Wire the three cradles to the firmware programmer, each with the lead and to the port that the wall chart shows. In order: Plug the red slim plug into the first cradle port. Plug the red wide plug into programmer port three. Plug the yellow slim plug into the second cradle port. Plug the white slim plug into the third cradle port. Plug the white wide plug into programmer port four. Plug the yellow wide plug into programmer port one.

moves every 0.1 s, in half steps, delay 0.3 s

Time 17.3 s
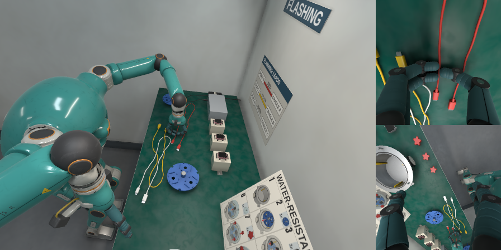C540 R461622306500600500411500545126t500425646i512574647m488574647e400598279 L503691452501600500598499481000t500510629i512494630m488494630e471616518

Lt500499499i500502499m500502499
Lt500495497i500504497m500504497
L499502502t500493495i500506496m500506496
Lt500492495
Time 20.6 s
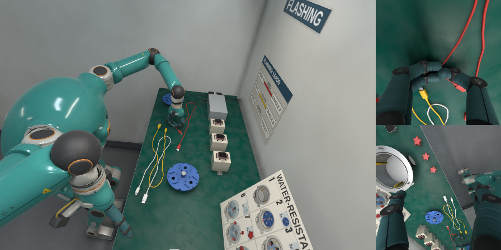C540 R461622306500600500411500545126t500425646i512574647m488574647e400598279 L500691470500600500593499463000t500507630i512497631m488498630e460614531

L500498500t500508499i500489500m500488500
L500496500t500519501i500482500m500481500
L500496500t500521501i500477500m500477501
L500486500m500482501
L500472500500498500500i500490500
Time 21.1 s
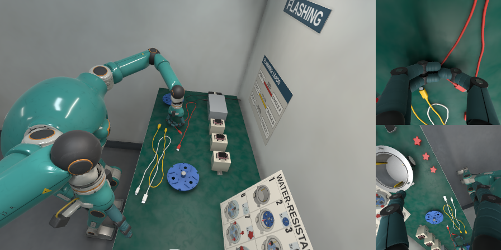C540 R461622306500600500411500545126t500425646i512574647m488574647e400598279 L500690470500600500593499463000t500510629i512493630m488493630e460614531

L502468494500488500500
L503474491500476500500
L507482485502468501500i500499500
L508490484502464501500
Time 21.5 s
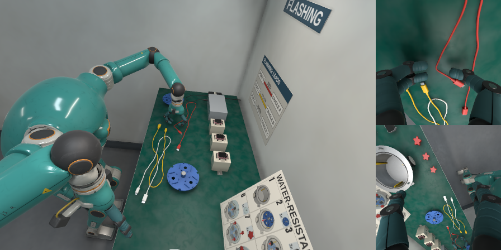C540 R461622306500600500411500545126t500425646i512574647m488574647e400598279 L500686470501600500594499465038t500528629i512474630m488473631e459612531

L508496482500464500500
L508500482500464500500
L510500482500464500500
L510500482500464500500e513498485
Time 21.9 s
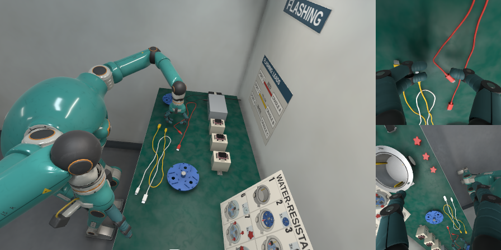C540 R461622306500600500411500545126t500425646i512574647m488574647e400598279 L502683467501600500599500489040t500529629i512473630m488472631e461611529

L509500480500464500500e514494484
L509502480500464500500
L509506478500470500500
L511508478500480500500
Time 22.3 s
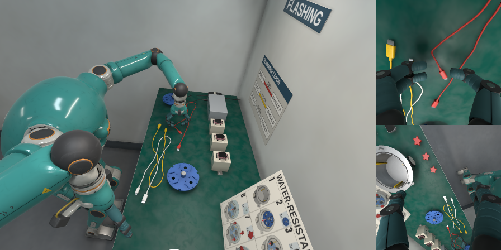C540 R461622306500600500411500545126t500425646i512574647m488574647e400598279 L504683463500600500599500517040t500529630i512473630m488472631e464611526

L508508484500490500500
L502504494500496500500
L500500500
hold
